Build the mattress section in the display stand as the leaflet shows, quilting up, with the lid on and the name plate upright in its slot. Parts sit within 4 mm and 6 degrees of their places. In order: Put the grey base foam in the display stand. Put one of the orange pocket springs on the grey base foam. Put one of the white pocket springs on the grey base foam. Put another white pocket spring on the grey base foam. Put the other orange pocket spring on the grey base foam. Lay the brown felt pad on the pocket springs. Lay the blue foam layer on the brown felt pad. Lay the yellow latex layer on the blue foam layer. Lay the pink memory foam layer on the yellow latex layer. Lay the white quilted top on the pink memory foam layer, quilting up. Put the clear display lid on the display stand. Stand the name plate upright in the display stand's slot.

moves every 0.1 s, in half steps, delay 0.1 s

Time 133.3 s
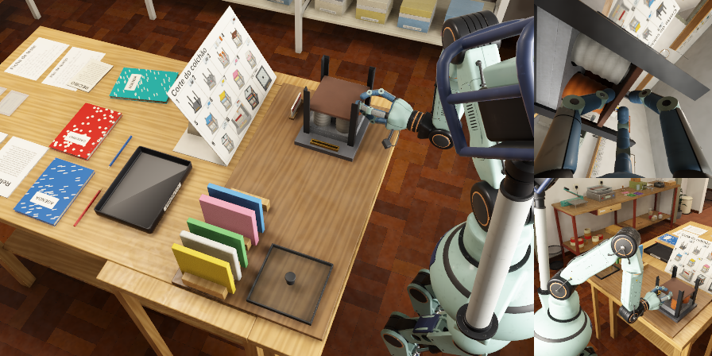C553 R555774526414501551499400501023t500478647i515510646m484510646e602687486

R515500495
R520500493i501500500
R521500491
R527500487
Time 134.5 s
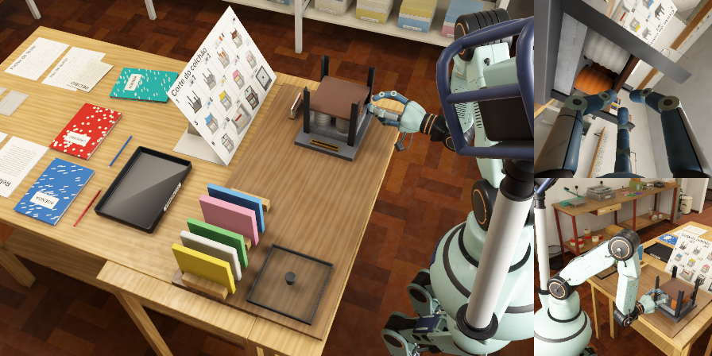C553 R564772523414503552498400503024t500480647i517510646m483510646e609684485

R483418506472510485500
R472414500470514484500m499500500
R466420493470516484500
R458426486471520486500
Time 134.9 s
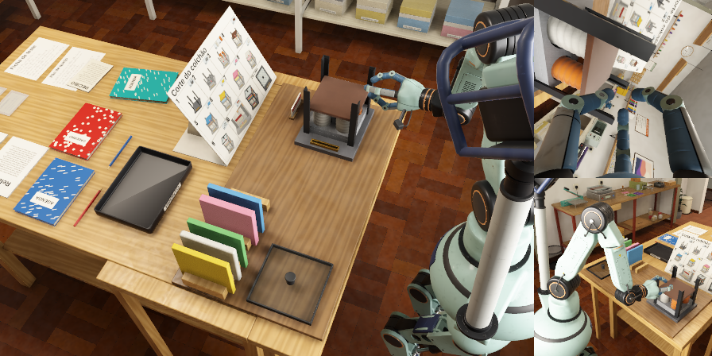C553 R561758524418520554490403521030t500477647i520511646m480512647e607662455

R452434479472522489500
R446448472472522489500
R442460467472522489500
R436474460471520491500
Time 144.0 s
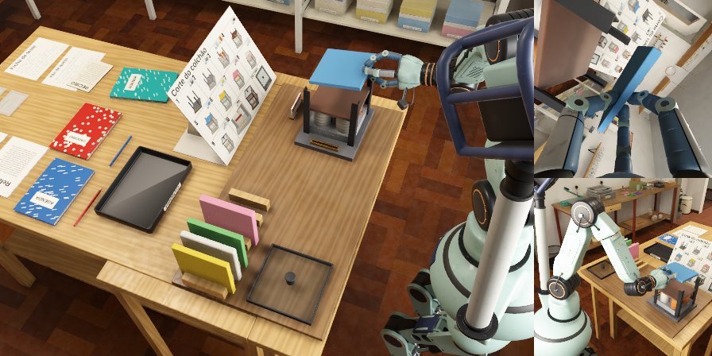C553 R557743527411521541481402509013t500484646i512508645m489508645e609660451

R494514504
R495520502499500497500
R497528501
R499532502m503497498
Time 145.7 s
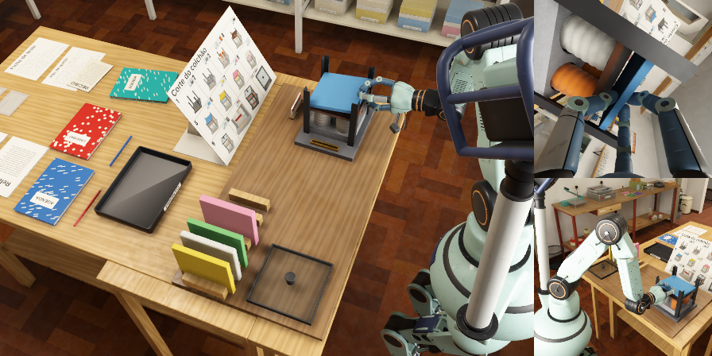C553 R556767528411519541483402509013t500484646i511509645m490508645e607674473

Rt500498500i502501500m498501500
Rt500496500i504502500m496502500
Rt500495500i505502500m495502500
hold
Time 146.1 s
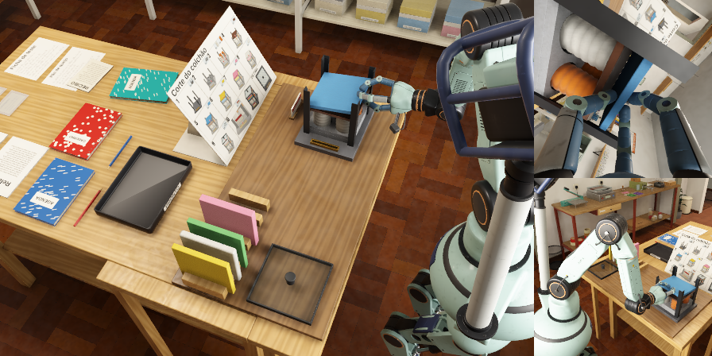C553 R556767528411519541483402509018t500480647i513510645m488510645e607674473

Ri501501500
hold
R503500499
R509500495
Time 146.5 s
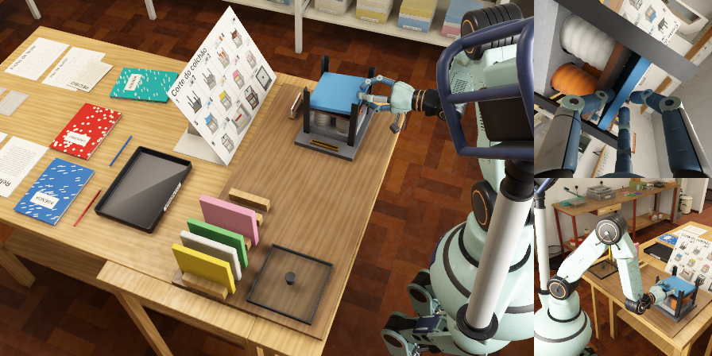C553 R556767528411519541483402509024t500478647i515511645m485511645e607674473

R516506493
R518512492
R524514488i501500500m499500500
R532508485i502500501m498500501
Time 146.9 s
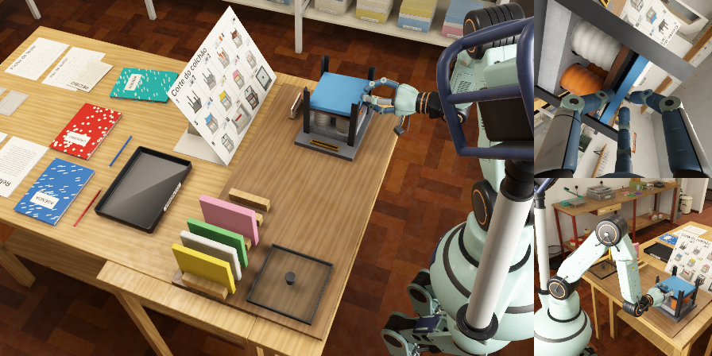C553 R559769527411519541483402509024t500478647i515511645m485511645e608674474

R529502488m497500501
R516500493i503500501m497500501
Rm497500501
Ri502500501
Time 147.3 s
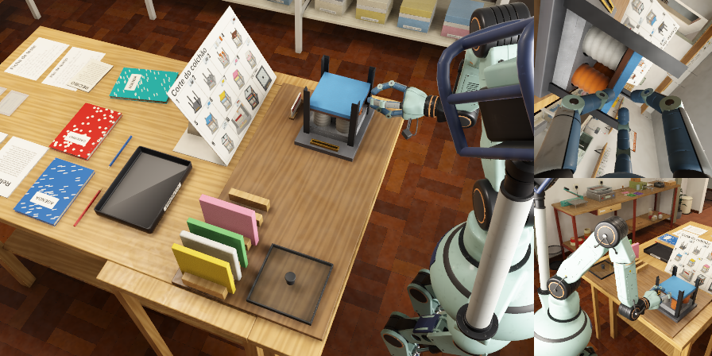C553 R564769524411519541483402509026t500478647i517511646m483511646e611674475

hold
R500506485497498503500t500499500i502501501m498501500
R500516461489492506500
R498528439482488512500i501500500
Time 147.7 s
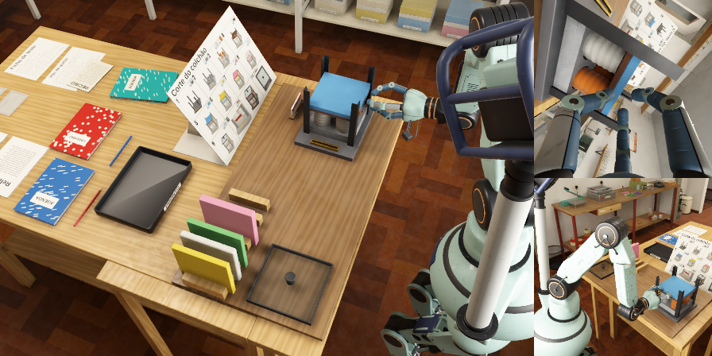C553 R564770522410518540485402510029t500477647i519512647m480511647e611675476

R495536421476484516500
R486540415473480515500
R477540418470478516500
R465536424472480517500
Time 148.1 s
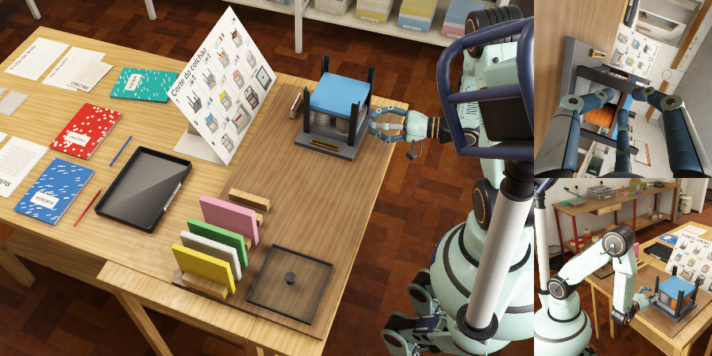C553 R561778505404514525493404527031t500477647i520511647m480512646e612681483

R454534426470482516500
R439528431470484516500
R424524436468486515500
R413520442469490514500
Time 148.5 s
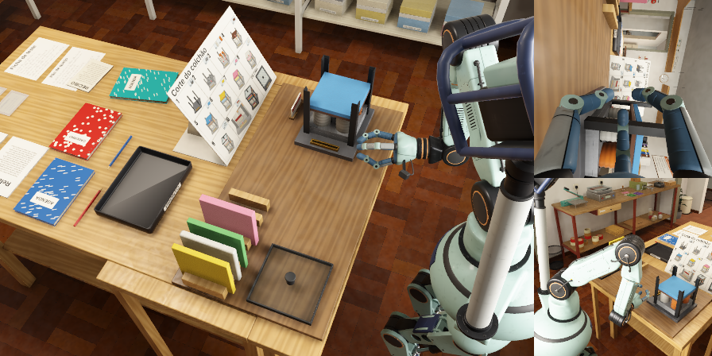C553 R550784489401506511500412547031t500477647i520511647m480512646e605693492

R407514446472494511500
R406510444473496509500
R407506442474498505500
R411502441477500504500
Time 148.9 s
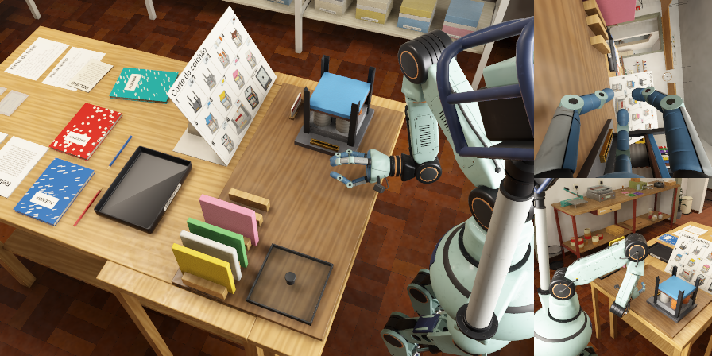C553 R530787477400500506503424565031t500477647i520511647m480512646e582702489

R412498435479502505500
R416494430480502503500
R420492425480502503500
R428488422478504502500
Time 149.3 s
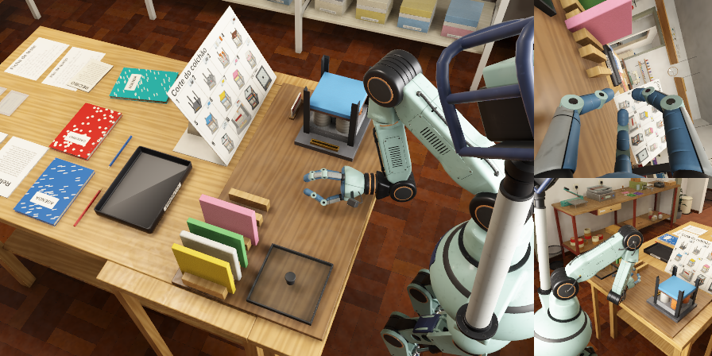C553 R513786464400499506505435576031t500477647i520511647m479512646e560703473

R433484418478504502500
R436480412476506501500
R442480413476508501500
R446478408476510501500
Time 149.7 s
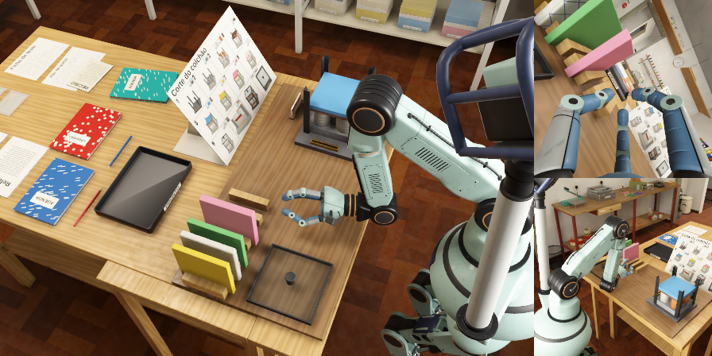C553 R496783444401498510509451587031t500477647i520511647m479512646e547699449

R451478406474512501500
R453480402473514502500
R456484399473518502500
R461490397471518502500
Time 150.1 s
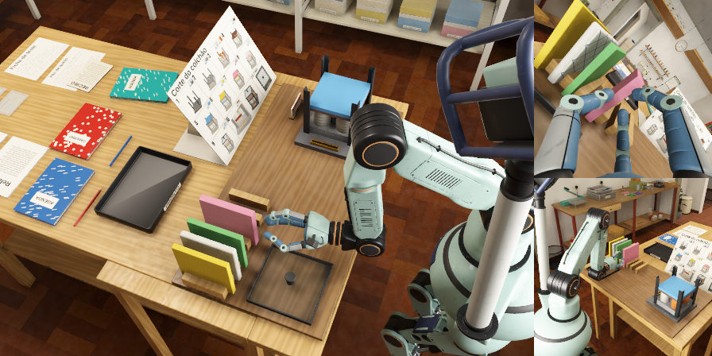C553 R485778423402500519518469593031t500477647i520511647m479512647e544693422

R468498395471518502500
R473508393470518499500
R475516394470518495500
R472520418476514495500
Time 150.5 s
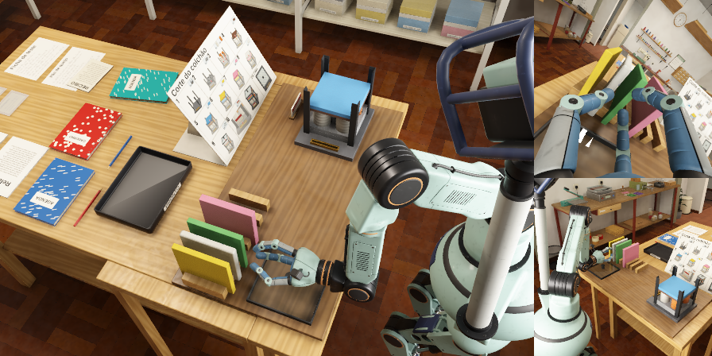C553 R479779400405505532531491595031t500477647i520511647m479512647e547691397

R466522461486508497500
R468520489492502499500
R480510501496500499500
R493504502
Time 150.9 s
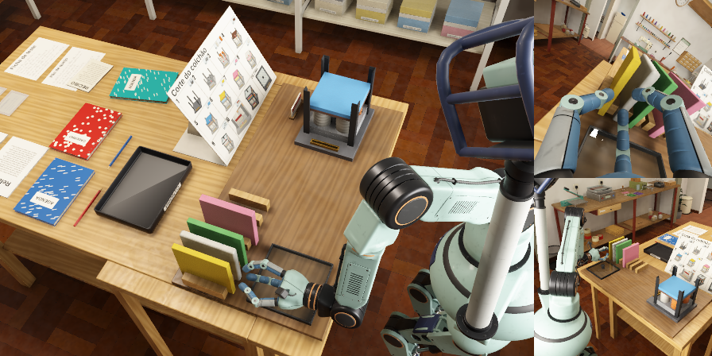C553 R472783392407510536536500593031t500477647i520511647m479512646e548693389

hold
hold
R481508505497500501500
R462516509
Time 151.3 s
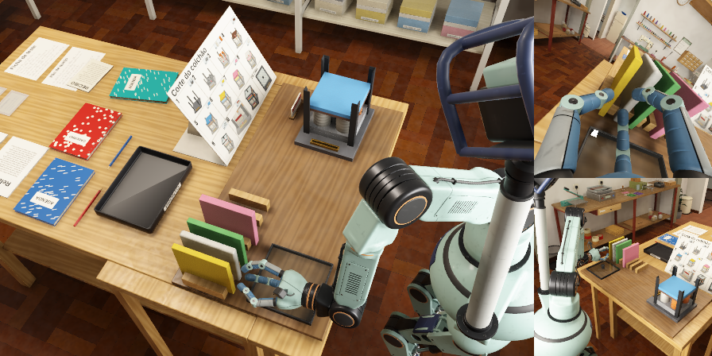C553 R471783392407511536536500593031t500477647i520511647m479512646e548694389

R457518511497498501500
R462516515
R471512512
R479510509
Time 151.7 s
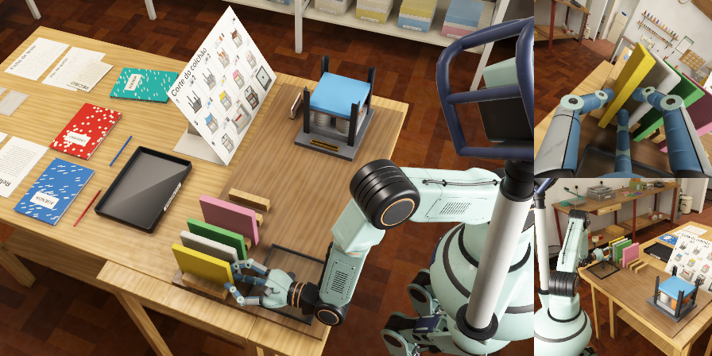C553 R463787395407511535535502593031t500477647i520511647m479512646e544698391

hold
R497502501
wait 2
Rt500506500i495498500m504498500
hold
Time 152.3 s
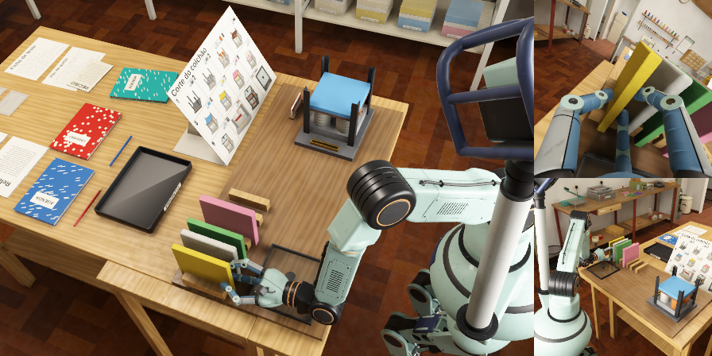C553 R461788396407511535535502594031t500477647i520511647m479512646e542700392

Rt500506500m504498500
Rt500501500i495497500m504497500
Ri500499500m504497500
Rt500500499m505497499
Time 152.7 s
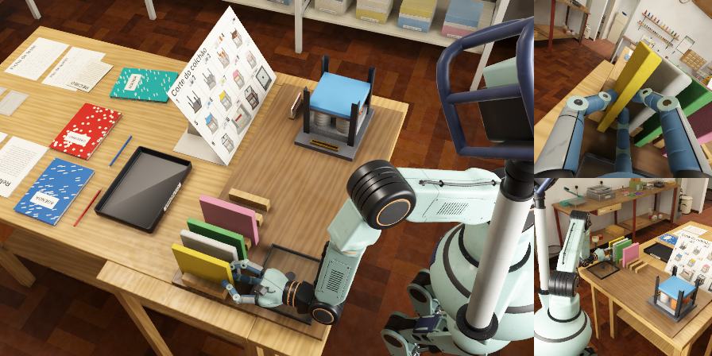C553 R461788396407511535535502594022t500482647i516510647m483510647e542700392

Rm505497499
Rm505497499
Rm504497500
Rm504496500
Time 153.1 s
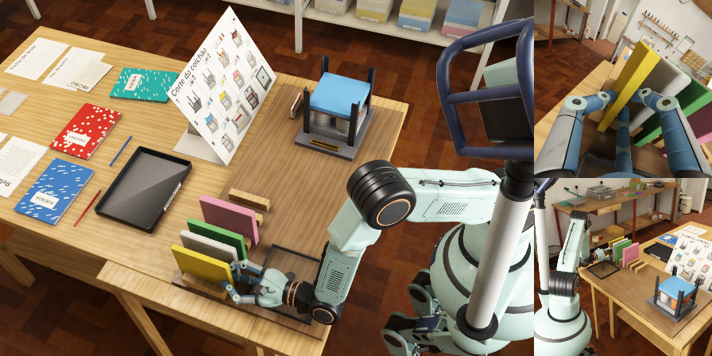C553 R461788396407511535535502594020t500480647i516509647m487509647e542700392

Rm505496500
Rm506495499
Rm506495499
Ri498499499m503497498
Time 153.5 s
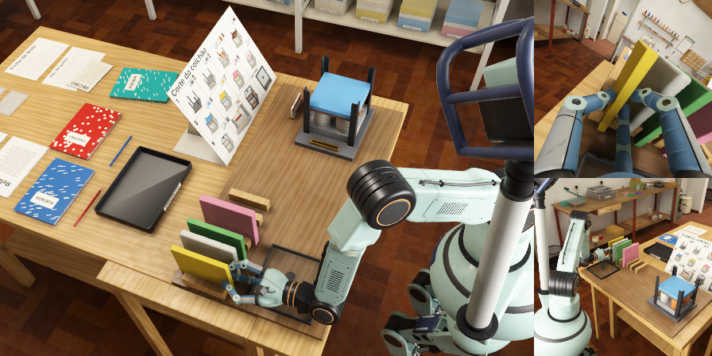C553 R461788396407511535535502594018t500480647i516509647m490507648e542700392

Rt500506498i494497498m506495496
Rt500509496i490495495m510493493
R500484500t500509496i490495495m510492493
R500456500t500509496
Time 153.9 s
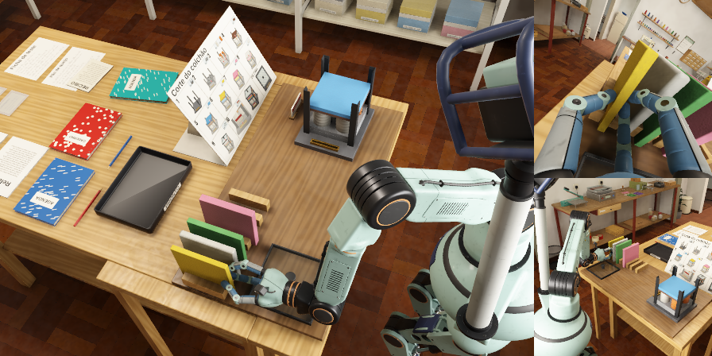C553 R461788396407511535535502594014t500480647i514508646m492507647e542700392

R501430496i497497499
R503408488504498500500i498497499
R507400481509494499500
R514398480513490499500
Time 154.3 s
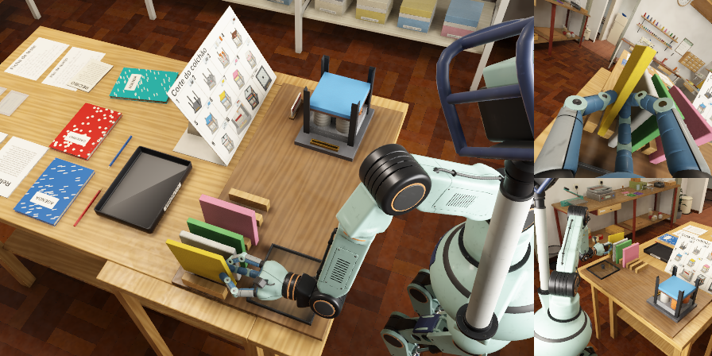C553 R461774395407510534535500594008t500482646i509506644m496506646e549689395

R521400491518488498500
R526400510522486498500m506492496
R530414540526486495500
R532434566526488493500
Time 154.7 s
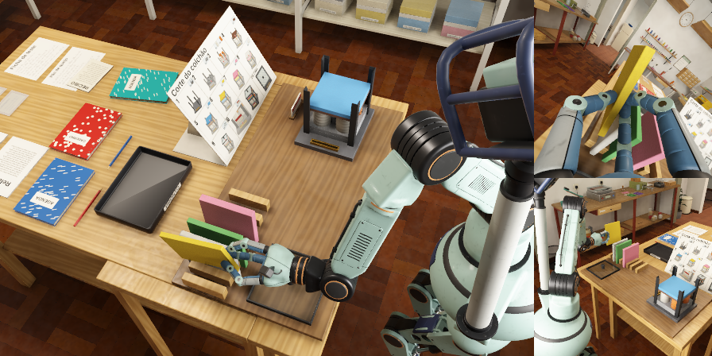C553 R465752393404508527526488596008t500482646i509506644m496506645e563673401

R535452587524492492500
R536466594524494492500m505491495
R537476598525494491500
R537484598523496490500
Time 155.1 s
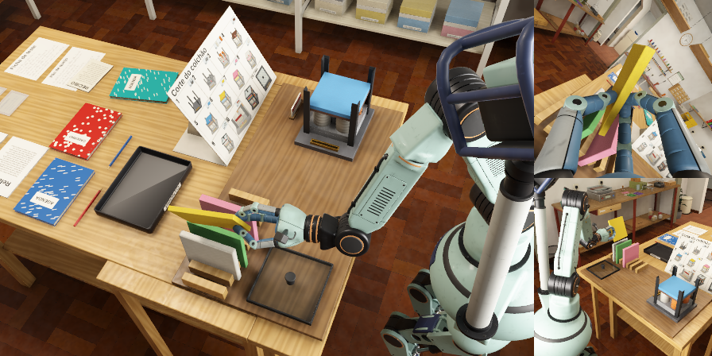C553 R473741410403509522518468593008t500482646i509506644m496506646e578663415

R540488600523498492500
R541490598523498492500
R543492599523498490500
R541492598523498490500
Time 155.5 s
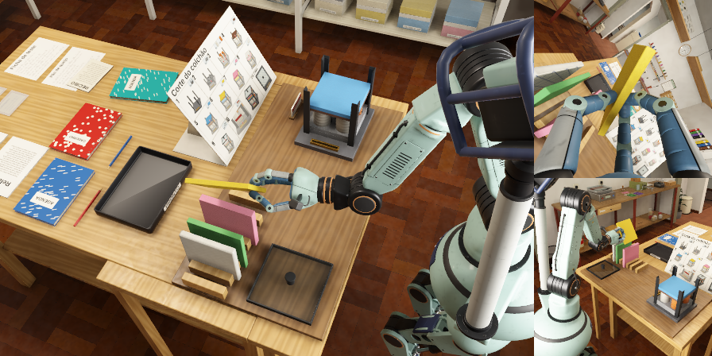C553 R481738431403511521512451586008t500482646i509505644m496505646e590658423

R542494596523500490500
R542494594523500490500
R544494595523500490500
R549494594525502491500
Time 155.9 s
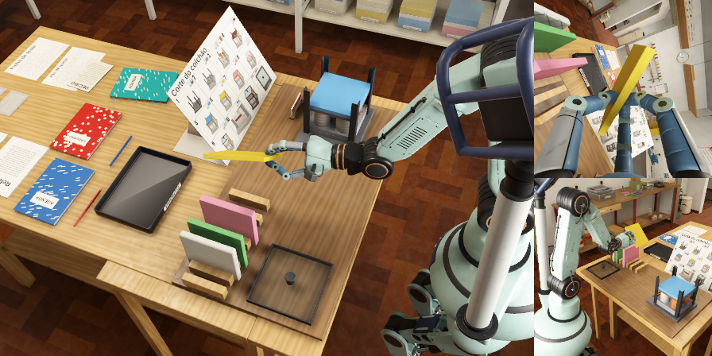C553 R489737450403515521508437577008t500482646i509505644m496505646e599656427

R552496591525504491500i498497499m504491496
R555496588525504491500
R559496585525502491500
R563496585523502490500
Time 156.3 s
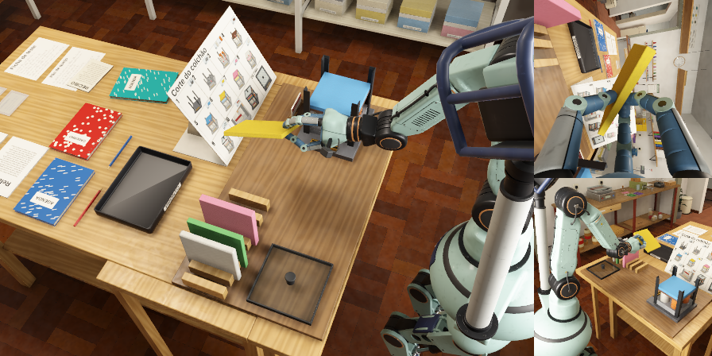C553 R502736473405518526502422562008t500482646i509505644m495505646e604655428

R567496582523504490500
R568498578525504491500
R571498575525502491500
R573500576523502490500
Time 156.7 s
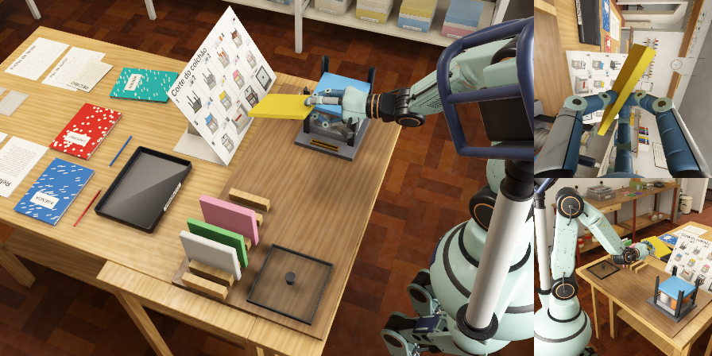C553 R517735491407519530497411546008t500482646i509505644m495505646e607654429

R574500574523504490500
R574500574524504492500
R576500575524504492500i499498499m504490496
R578502574523504492500
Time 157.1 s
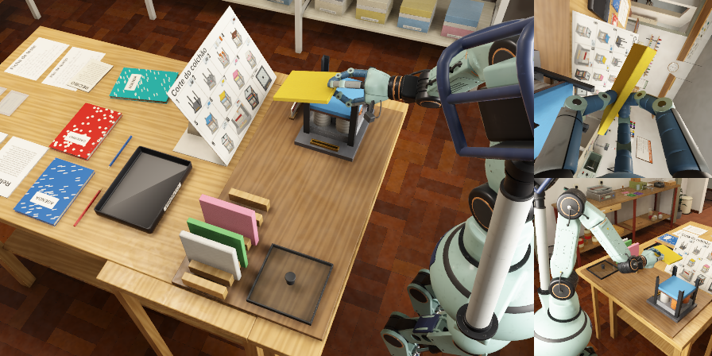C553 R533735507409520535491405530008t500482646i509505644m495505646e607655433

R578506569523504492500
R577516567524504492500
R561528552520504493500
R535540531510502495500
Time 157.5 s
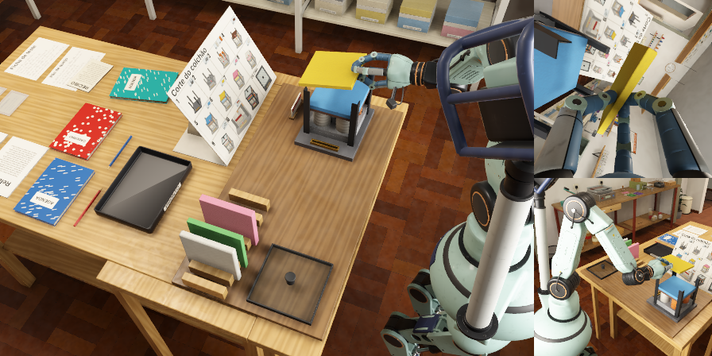C553 R550737523411519541485402513008t500482646i509505644m495505646e608657443

R513538511
R503522503502502501500
R502508501t500509496i500498499
hold
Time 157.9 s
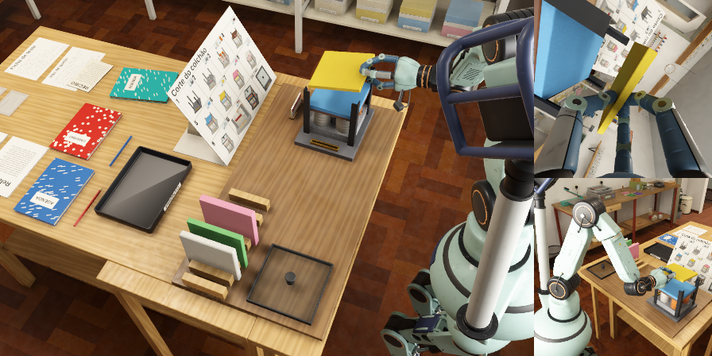C553 R555743527411518543484402508008t500482646i509505644m495505646e608660452

hold
hold
R500502500498502499500
R499504502496504500500
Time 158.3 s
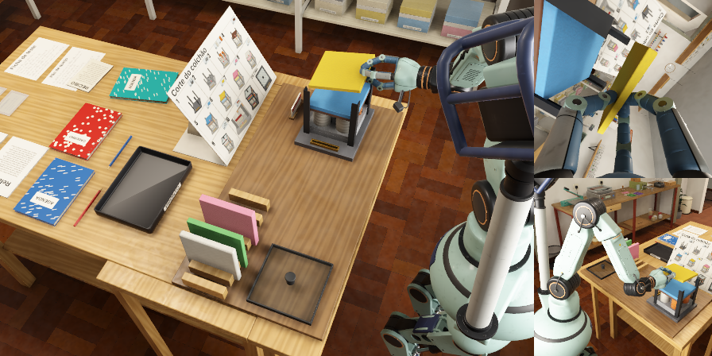C553 R555744527412518543484402508008t500482646i509505644m495505646e608660452

R499504502
R499506502497504501500
R499516502497504501500i501497500m505491495
R498526499
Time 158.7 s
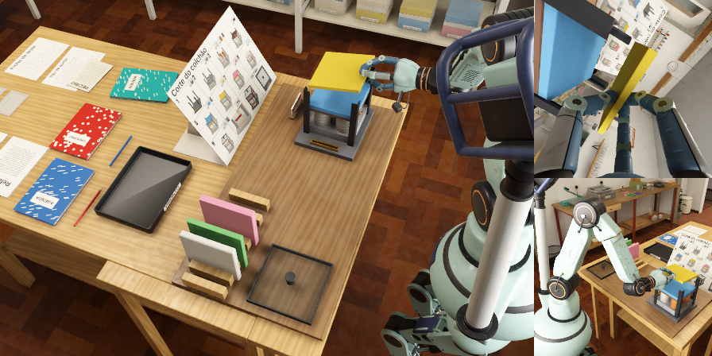C553 R555745528413519545484402511008t500482646i509505644m495505646e608661452

R497530501
R497534501
R498544499503500503500
R500554500503500508500
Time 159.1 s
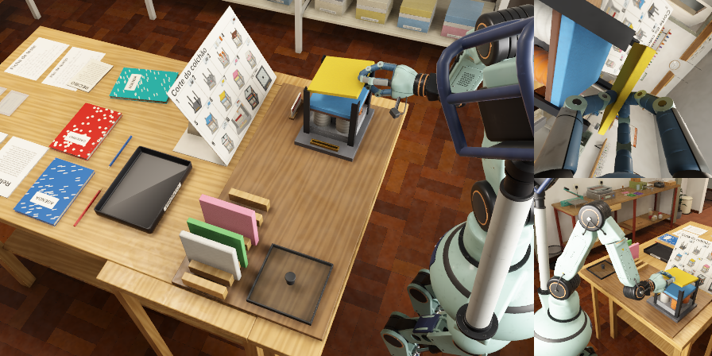C553 R555751528413519545485402511008t500482646i510505644m495505646e607663458

R502550501502500507500
R501540498502500505500
R501524498
R501516498501500503500
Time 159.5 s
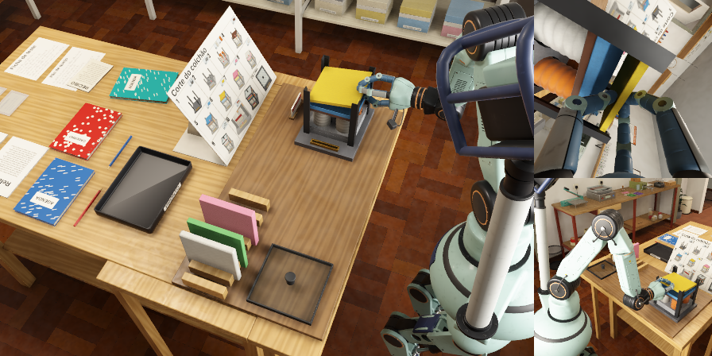C553 R555761528412514546489401509008t500482646i510505644m495505646e606671470

R501508498
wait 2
R498500499t500507498i500498500m504494497
Rt500502499i500499500m501498499
Rt500499500i501501500m499501500
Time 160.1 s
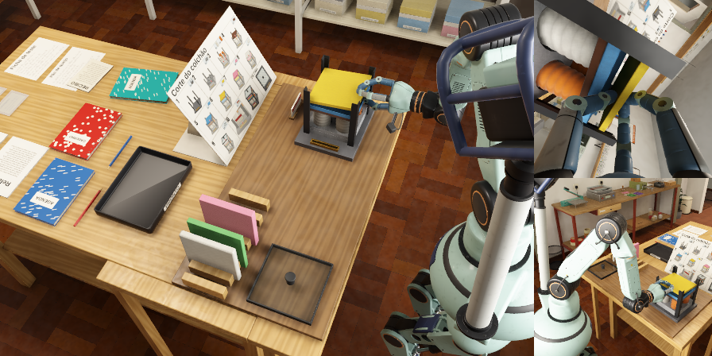C553 R555763528412512546491401509008t500482646i510505644m495505646e605673473

Rt500497500i503502500m497501500
R500500500t500495500i505502500m496502500
Rt500493500i509504501m485506500
Rt500493500i508504502m483507500
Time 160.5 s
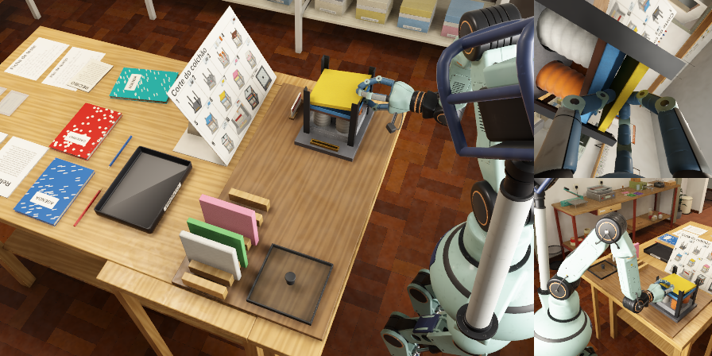C553 R555763528412512546491401509015t500479646i513507644m492507646e605673472

Rt500493500i505503502m488505500
R503502499t500494500i502502501m496501500
R510502495t500494501
R518502492i501501500
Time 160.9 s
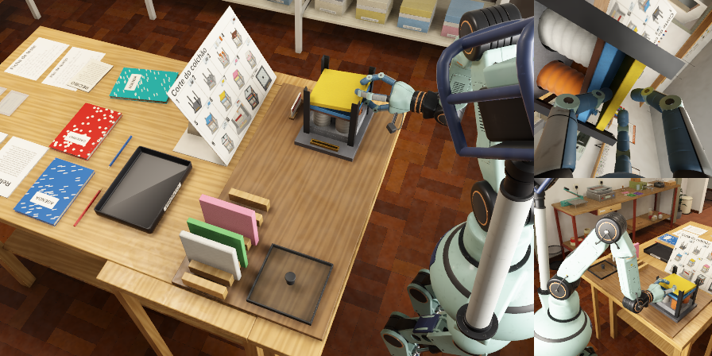C553 R555763527412512546491401509032t500474645i519511646m479512646e606673472

R521508491
R521514489t500498501
R529512488t500499501
R531506486t500503500
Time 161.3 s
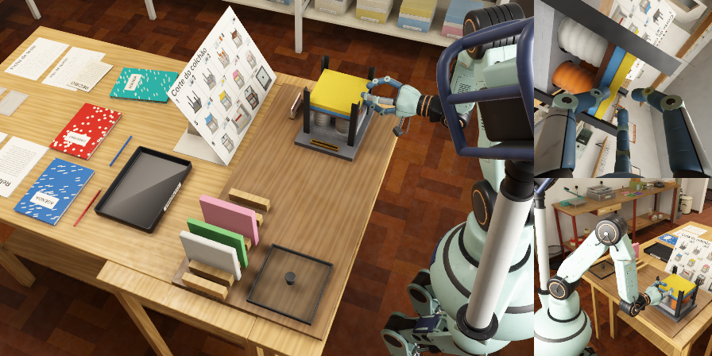C553 R560765525412512546491401509034t500470647i520511646m480511646e608674474

R521502489t500507500
hold
R500500500
hold
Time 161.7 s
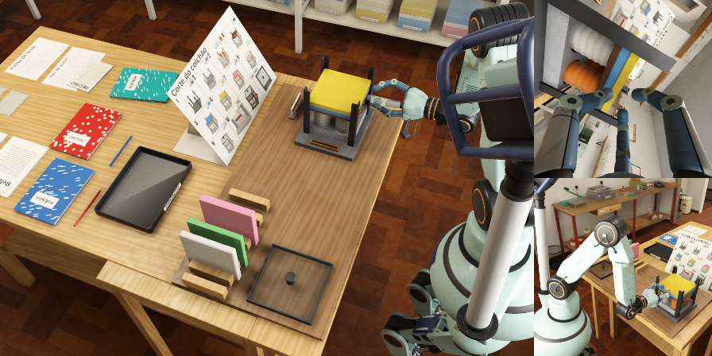C553 R564766523412512546491401509030t500476647i520511646m480511646e611674475

R499502497500498500500t500497500i503502500m497502500
R499512480494494504500
R499524459486490509500
R496536440478484513500
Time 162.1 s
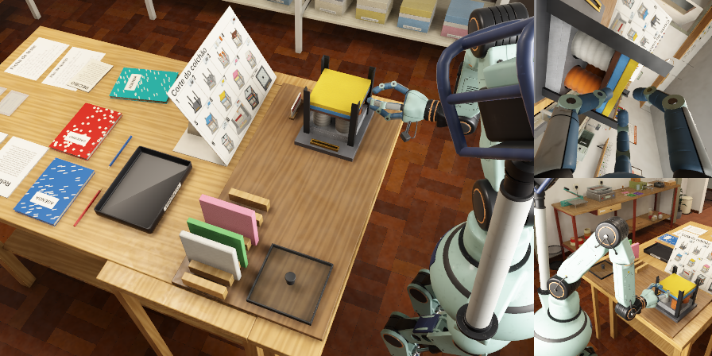C553 R563767520410512543492401512035t500474647i522513646m478513646e611675476

R493544431474482516500
R489544429474480516500
R485542430473480515500
R477538433473480515500
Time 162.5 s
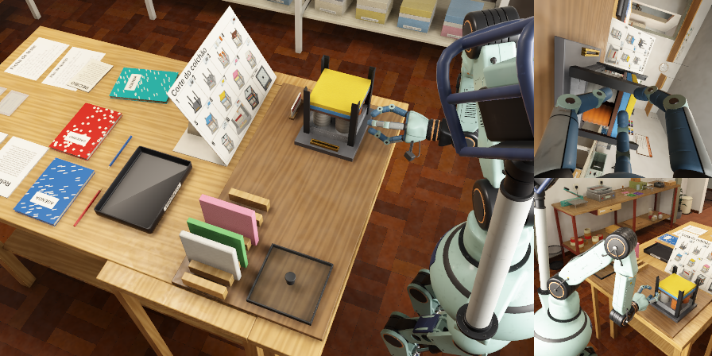C553 R561776505405508529500404530037t500474647i523513646m477513646e612684485

R465536435473482515500
R453530440471484514500
R439526442469486514500
R424520447468488511500
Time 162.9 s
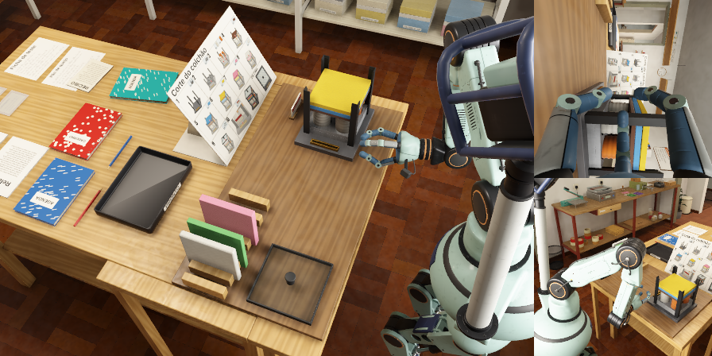C553 R553783491401502515506414550037t500474647i523513646m477513646e606696494

R414516451468492509500
R407512453469496507500
R407508453470498505500
R406506450468500505500
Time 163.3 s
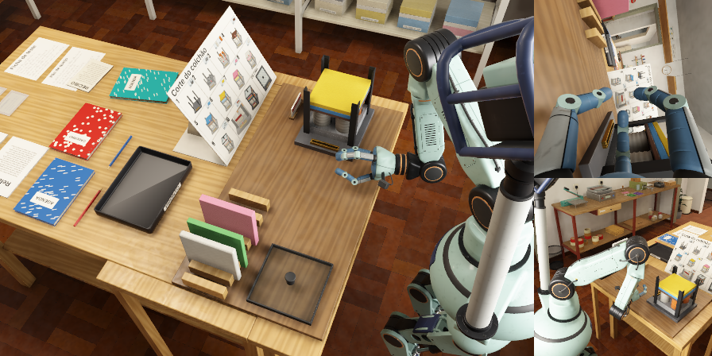C553 R534787480400499510508429570037t500474647i523513646m477513646e586703491

R409504447468504505500
R413502442469508503500
R416500435469510503500
R423496429469512503500
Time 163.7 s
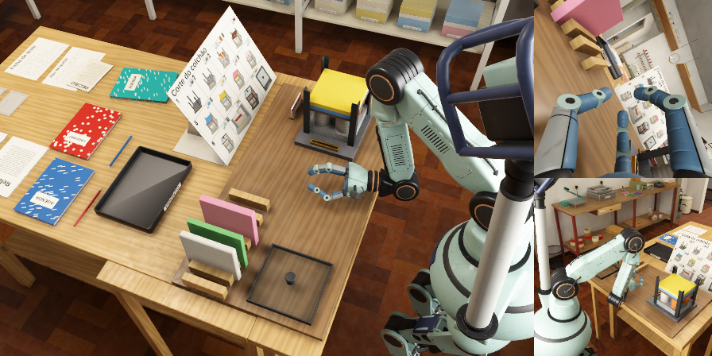C553 R516787470401498512511445583037t500474647i523513646m477513646e562705476

R428494422467512502500
R436490417469514503500
R443486411469514503500
R453482406470516501500
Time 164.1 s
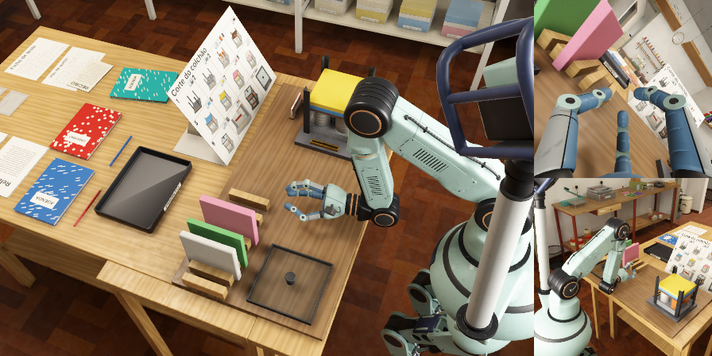C553 R499786451402500522521470593037t500474647i523513646m477513646e546702450

R465480404468516498500
R472480407468516498500
R475484421470516499500
R469496453477512498500
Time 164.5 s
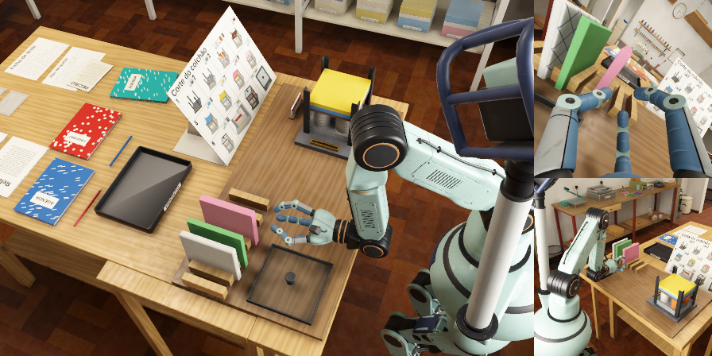C553 R491782431405507532531492595037t500474647i523513646m477513646e544692421

R465508484487506499500
R474510501494502500500
R487506501
hold
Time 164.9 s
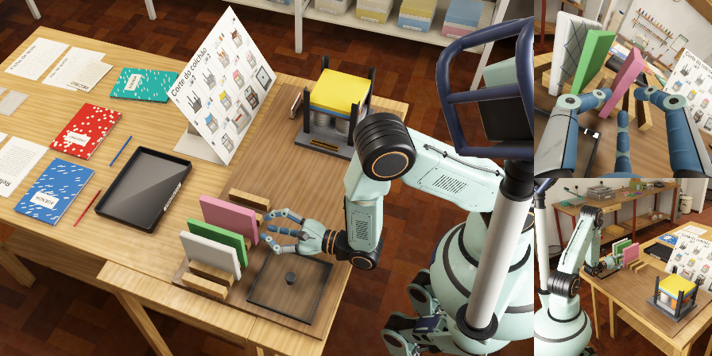C553 R485783427407511535535501594037t500474647i523513646m477513646e545690413

hold
hold
hold
R491502507
R480506512501500503500
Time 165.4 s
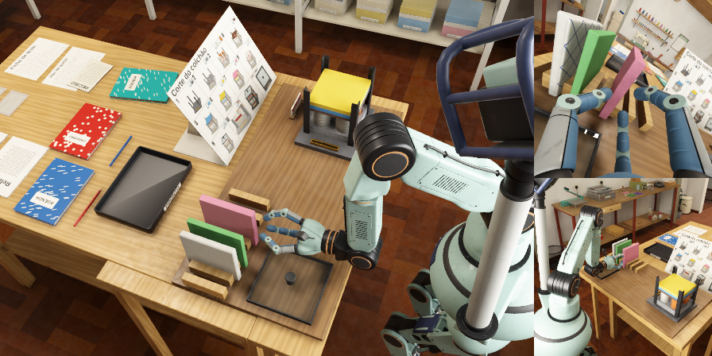C553 R485783427407511535535500594037t500474647i523513646m477513646e545690413

R471510514
R466514515
R471512512
R479508509
